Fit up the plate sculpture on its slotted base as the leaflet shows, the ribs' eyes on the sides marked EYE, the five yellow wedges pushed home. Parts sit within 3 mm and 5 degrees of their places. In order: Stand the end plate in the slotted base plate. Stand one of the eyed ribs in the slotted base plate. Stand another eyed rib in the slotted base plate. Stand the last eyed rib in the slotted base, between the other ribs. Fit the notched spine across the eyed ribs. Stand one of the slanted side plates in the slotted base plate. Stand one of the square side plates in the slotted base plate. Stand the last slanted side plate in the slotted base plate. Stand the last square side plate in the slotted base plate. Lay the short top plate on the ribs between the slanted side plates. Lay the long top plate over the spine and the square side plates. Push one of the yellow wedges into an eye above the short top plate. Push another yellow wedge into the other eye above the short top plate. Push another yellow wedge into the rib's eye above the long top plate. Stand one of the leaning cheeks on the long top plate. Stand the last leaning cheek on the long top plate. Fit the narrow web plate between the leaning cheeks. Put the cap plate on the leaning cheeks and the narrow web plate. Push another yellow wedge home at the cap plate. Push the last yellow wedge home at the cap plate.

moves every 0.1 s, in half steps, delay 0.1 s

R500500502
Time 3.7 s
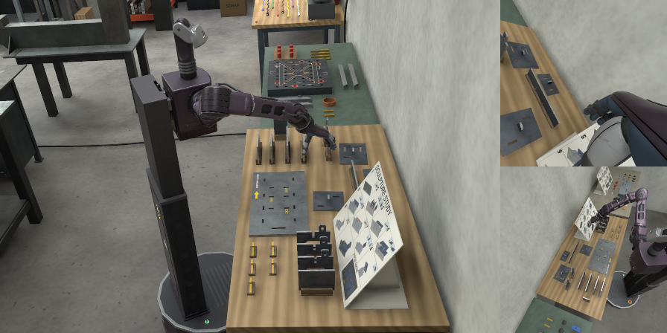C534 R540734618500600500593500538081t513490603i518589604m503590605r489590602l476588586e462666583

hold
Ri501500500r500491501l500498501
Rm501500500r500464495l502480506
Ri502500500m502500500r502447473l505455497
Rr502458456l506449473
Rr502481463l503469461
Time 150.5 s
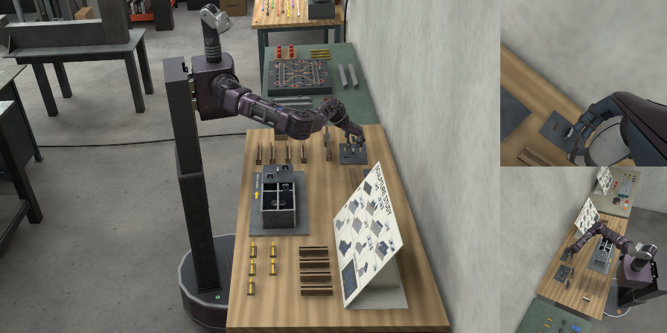C534 R584776687500600500599500488019t512523605i520555606m505555605r492534556l482532550e526719633

R510512556
R515528585
R517542601
R518554609e532534601
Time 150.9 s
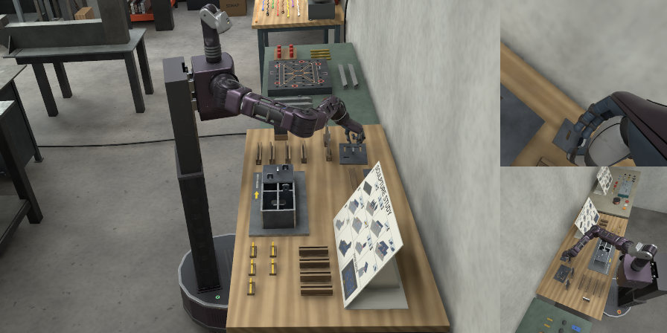C534 R588781702500600500599500488019t512523605i520555606m505555605r492534556l482532550e531723646

R517560607e525536609
R516562597e514538604
R513564585e503542598
R509560561e497536577
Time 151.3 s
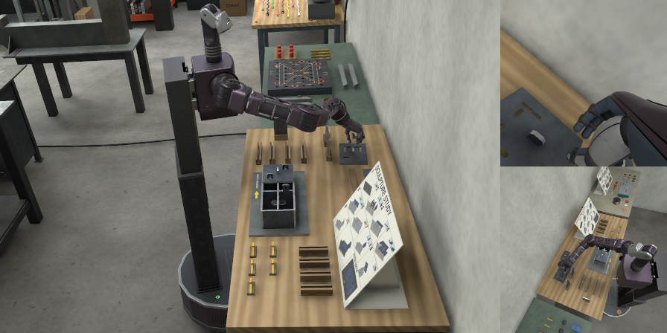C534 R591794721500600499599500488019t512523605i520555606m505555605r492534556l482532550e535731668

R506548536
R502528514
R498512505
hold
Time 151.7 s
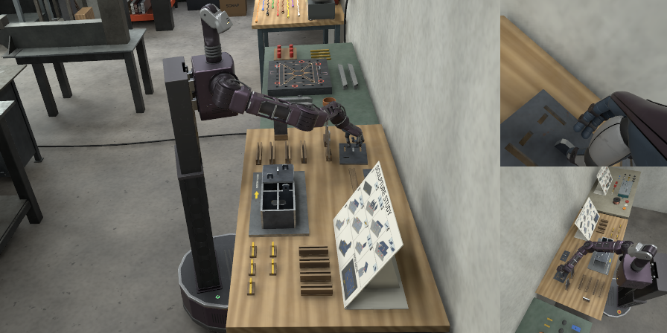C534 R592801726500600500599500488019t512523605i520555606m505555605r492534556l482532550e534735675

R498498501
hold
R500506500502502499500
R499520498
R499530498
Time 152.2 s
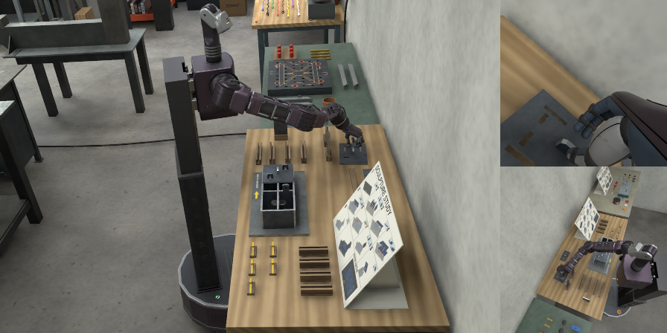C534 R592803726500600501599500487019t512523605i520555606m505555605r492534556l482532550e533736675

R498530501
R498522501
R496510501500500500500
R496502501
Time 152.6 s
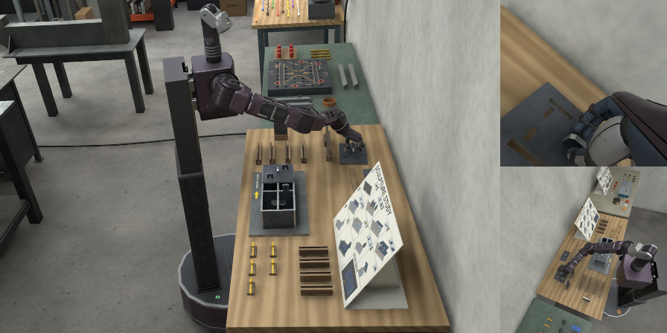C534 R592807726500600501599500487019t512523605i520555606m505555605r492534556l482532550e532738676

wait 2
R499500503t500506500i500494500m500495500
R499502503
Rt500506500i500493500m500494500
Rt500506500i500493500m500494500
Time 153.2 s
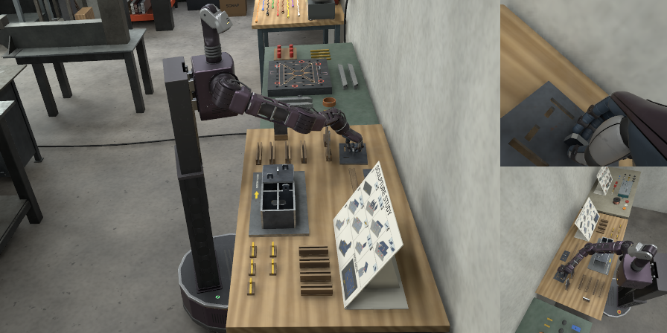C534 R593808726500600501599500487009t512528605i520549606m505550606r492534556l482532550e532739677

Rt500501500i500493500m500494500
Rt500500499i500494499m500494499
Rt501512496i498493497m500496498
Rt504530486i496487493m499490493r500500498l500501499
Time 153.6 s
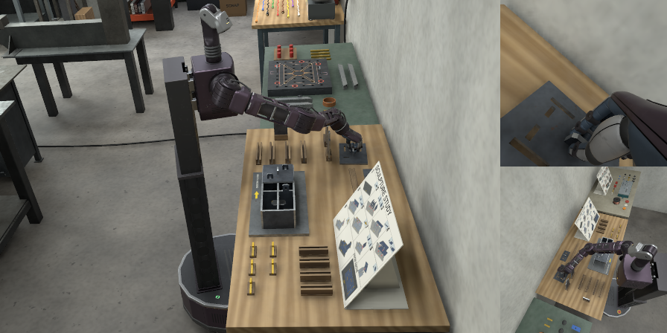C534 R593808726500600501599500487004t512528605i521544606m505545606r492534556l482532550e532739677

Rt507543473i494481489m498484488l500500498
Rt508546468i493478486m498482487r500500497l501500498
Rt507544469l501500498
Rm498482488r500500498l501500498
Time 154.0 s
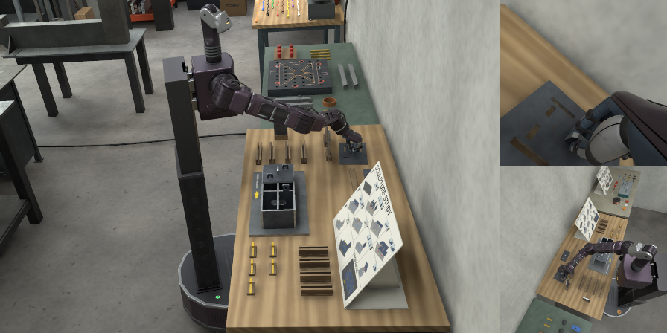C534 R592808726500600501599500487000t512532604i520544606m505544604r492534552l483533547e532739677

Rt508543469r500500498l500500498
Rl501499499
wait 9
R500494500
R500488500
R500464500
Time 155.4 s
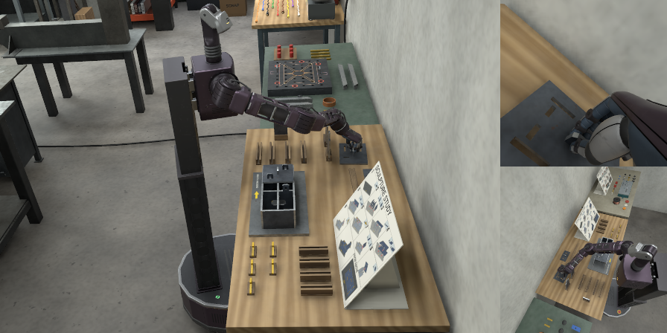C534 R593808726500600500599500487000t512532604i520544606m505544604r492533551l483532546e532739677

R498436501
R495402504e521448472
R494376502e522438469
R497360503e524422475
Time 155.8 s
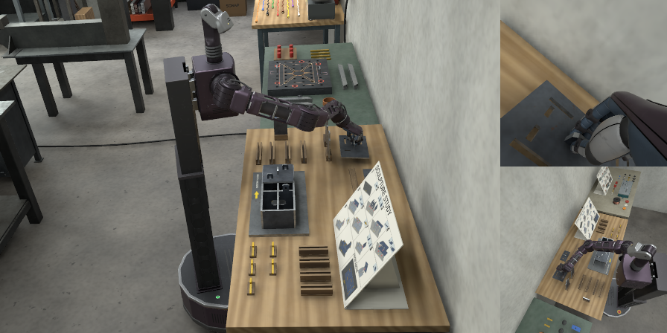C534 R593792726500600501599500487000t512532604i520544606m505545605r492533551l483532546e535730671

R497358503500498500500e524400479
R489368500498490501500e519388477
R481384495498480501500
R470424489500466500500e501418454
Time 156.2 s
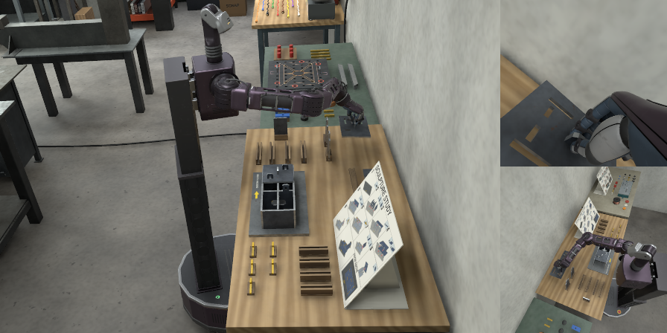C534 R590765725500600500600500496000t512532604i520544606m505545605r492533551l483532546e539712665

R462462485500456500500e493448445
R457484485498450501500e489472440
R458490487498448501500e486492443
R459492489500448500500
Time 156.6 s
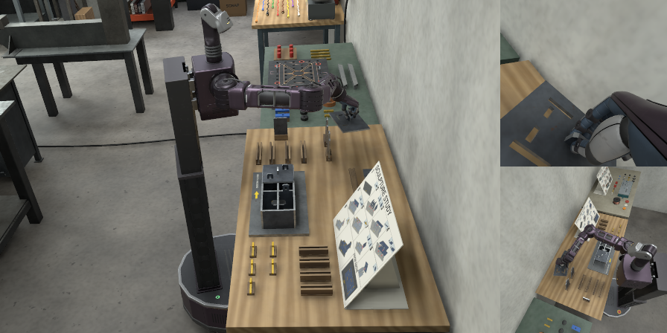C534 R583763722500600500595500530000t512532604i520544606m505545605r492533551l483532546e536705654

R456494488500448500500
R456492488499448498500
R458492487499450498500
R458492487500450500500
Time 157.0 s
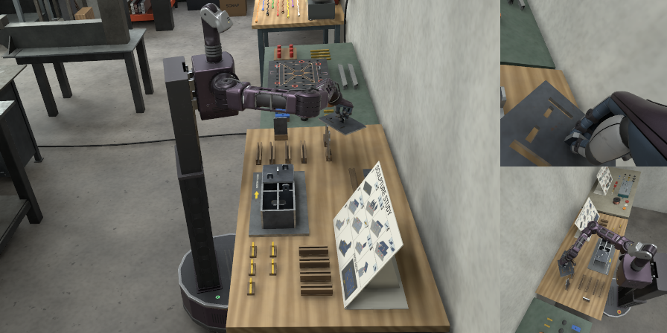C534 R576763719501600500581499558000t512532604i520544606m505545605r492533551l483532546e533705644

R458494487500450500500
R458492487500450500500
R457492485500448500500
R458492487500448500500
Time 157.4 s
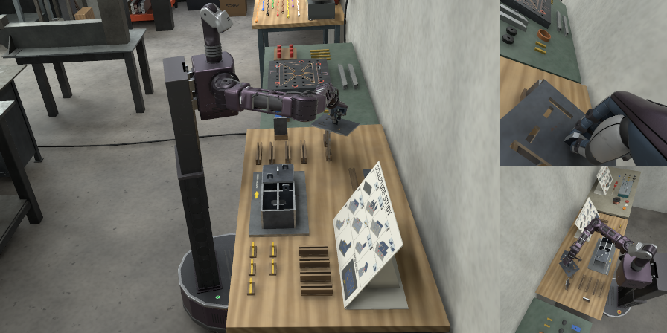C534 R567763716501600500552499585000t512532604i520544606m505545605r492533551l483532546e529704637

R458494487499448498500
R458494487499450498500
R458494487500448500500
R456494488500448500500
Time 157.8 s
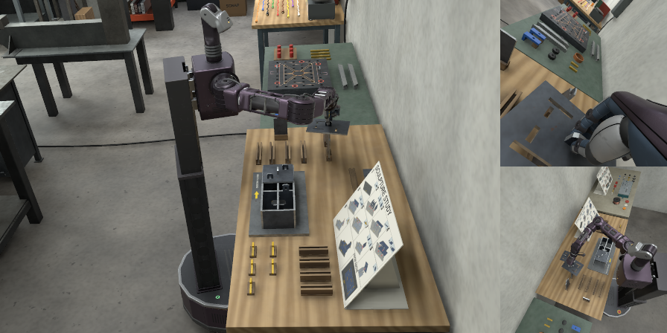C534 R559763713502600501520499598000t512532604i520544606m505545605r492533551l483532546e526705632

R458492487500448500500e493498488
R457492485500448500500
R458492487499448498500e497498493
R456494488499448498500e499502496
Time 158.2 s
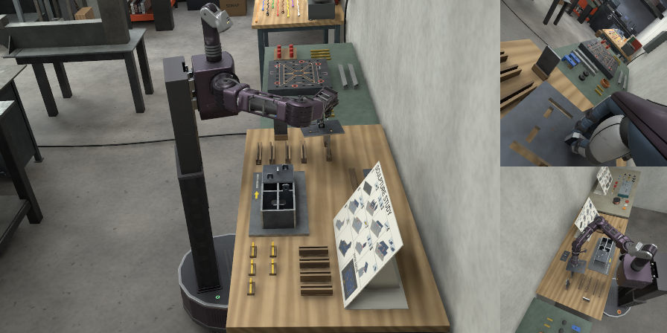C534 R552763710502600502488498599000t512532604i520544606m505545605r492533551l483532546e525706630

R457494485500448500500e500504500
R457492485500450500500
R458494487500450500500
R458494487500448500500
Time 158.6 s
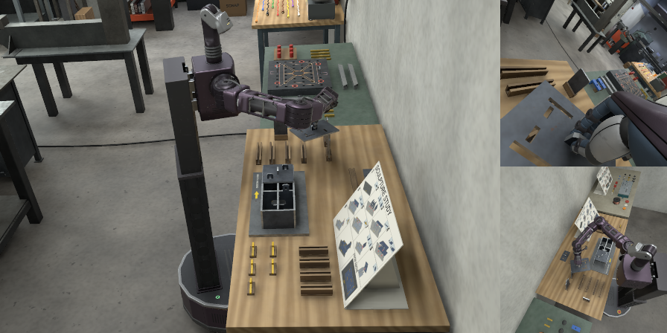C534 R543763706501600503451498587000t512532604i520544606m505545605r492533551l483532546e525707630

R458494487500448500500
R460492486500448500500
R458494487500448500500e505502507
R458494487500450500500e508490510
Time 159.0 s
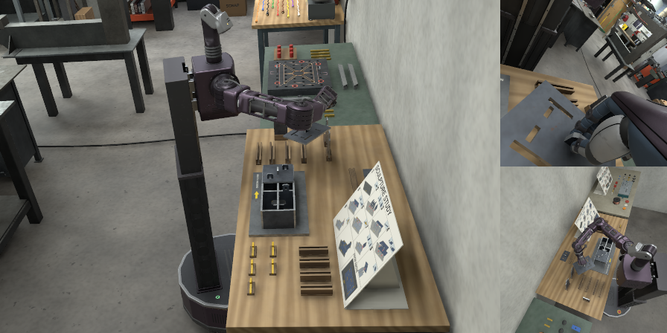C534 R535763703500600504423498564000t512532604i520544606m505545605r492533551l483532546e526709632

R458494487500450500500e510478513
R458492487500450500500
R458492487500450500500
R457496485500448500500
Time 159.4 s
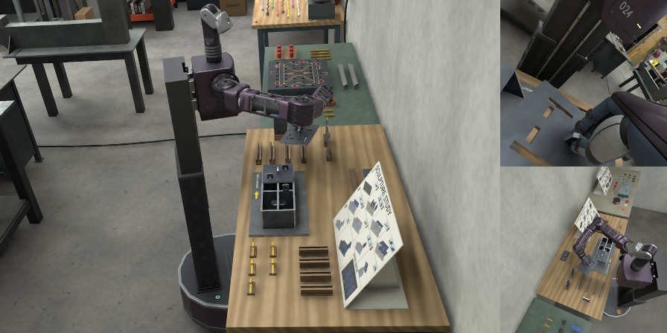C534 R529763701499600504407498538000t512532604i520544606m505545605r492533551l483532546e527706634

R460496486500450500500
R463504489500458500500
R471514492500468500500
R483510496500480500500
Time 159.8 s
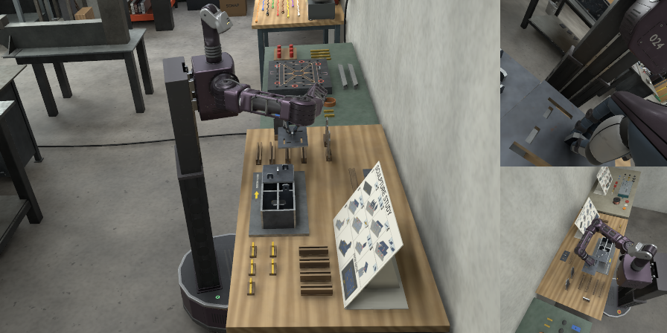C534 R521766698498600504400497507000t512532604i520544606m505545605r492533551l483532546e529707637

hold
R496494501
hold
hold
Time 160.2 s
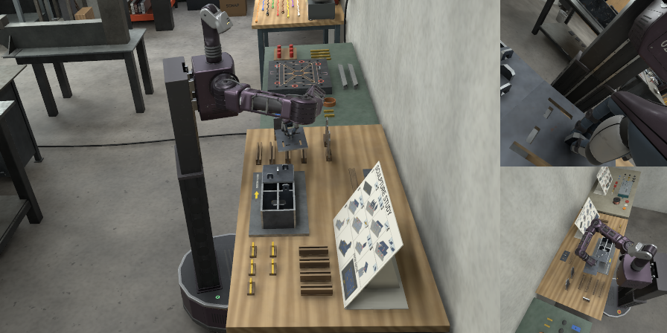C534 R521767698497600504400497505000t512532604i520544605m505545605r492533551l483532546e529707637

hold
hold
R497494503
hold
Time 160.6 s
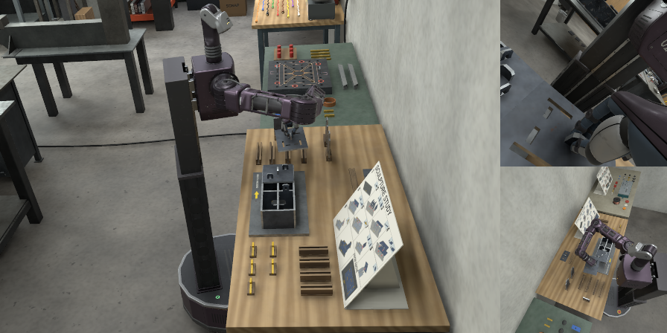C534 R521767698497600504400497505000t512532604i520544606m505545605r492533551l483532546e529707637

hold
hold
Re499494498 B499498500
B496491500
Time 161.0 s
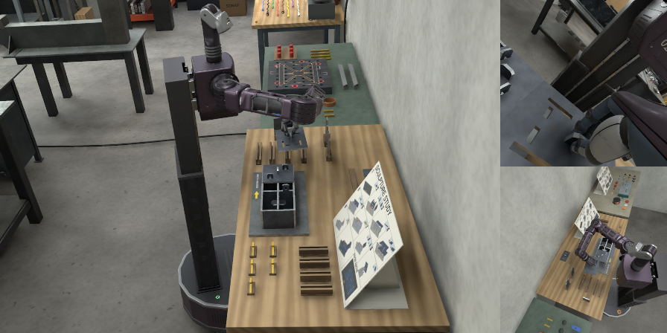C534 R521767698497600504400497505000t512532604i520544606m505545605r492533551l483532546e529707637

B491481500
B487470500
B483461500
R495494493 B480454500
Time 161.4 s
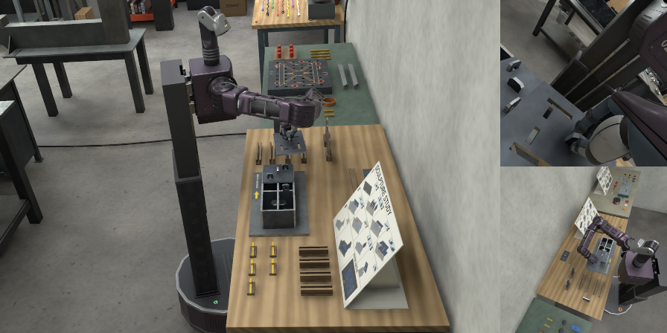C534 R517767682497600504400497505000t512532604i520544605m505545605r492533551l483532546e526706624

B478449500
B476446500
B475444500
B475443501
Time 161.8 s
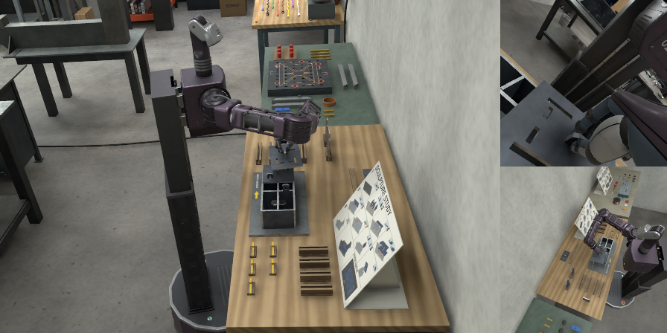C534 R512767660497600504400497505000t512532604i520544605m505545605r492533551l483532546e520706599

B476445501
B478449500
B480454500
B483461500
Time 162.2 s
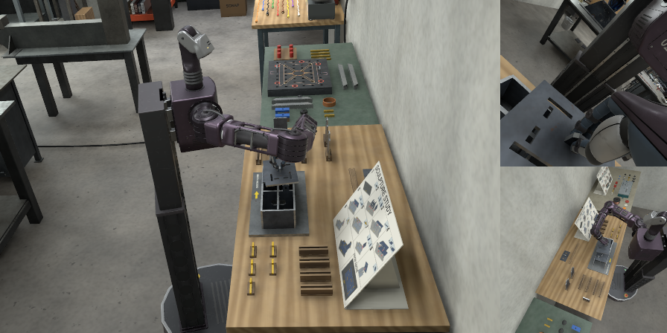C534 R505767633497600504400497505000t512532604i520544605m505545605r492533551l483532546e515706576

B486470500
B491479500
B495489500
hold
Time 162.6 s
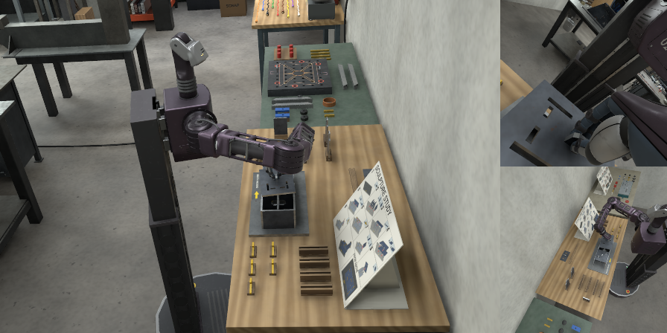C534 R503767625498600504400497505000t512532604i520544605m505545605r492533551l483532546e512706565

hold
hold
hold
hold
